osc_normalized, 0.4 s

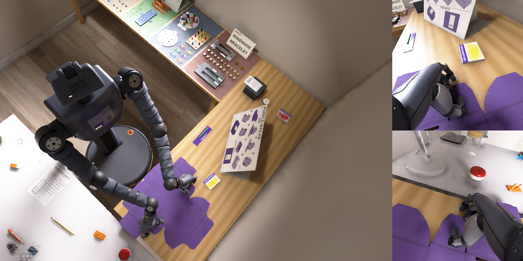R 645 -187 -2, 43 6 -90, -1 -100 -7, 25, tips 16 19 106, 17 75 107, 6 43 74, -10 40 66, -21 39 59. L 626 155 -2, 44 -1 -90, 12 -99 7, 26, tips 17 -18 106, 17 -75 107, 6 -43 74, -10 -40 66, -21 -39 60. Base. Camera 702 -128 1683, -18 32 -93, 71 70 10

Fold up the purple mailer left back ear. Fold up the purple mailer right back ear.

[-0.004, 0.093, 0.034, 0.000, 0.000, 0.000, 0.40, 0.000, 0.000, 0.000, 0.000, 0.000, 0.000, 0.000, 0.000, 0.000, 0.000, 0.000, 0.000, 0.000, 0.000, 0.000, 0.005, -0.098, 0.030, 0.000, 0.000, 0.000, 0.41, -0.007, 0.000, 0.006, -0.002, -0.004, 0.006, 0.000, 0.000, 0.000, 0.000, 0.000, 0.000, 0.000, 0.000, 0.000, 0.000, 0.000, 0.000]
